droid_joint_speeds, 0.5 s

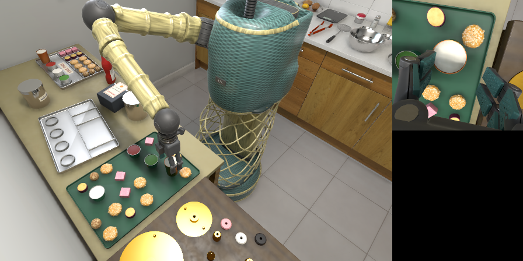R joints 113 17 64 110 105 65 -83, 623 94 124, 1 0 -100, 22 98 0, 77. Torso joints 608. Base. Camera 978 536 938, -50 -44 -74, -68 73 2

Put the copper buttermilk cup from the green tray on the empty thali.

[0.00, 0.02, -0.02, 0.05, -0.03, -0.02, 0.03, 0.31, 0.000, 0.000, 0.000, 0.000]
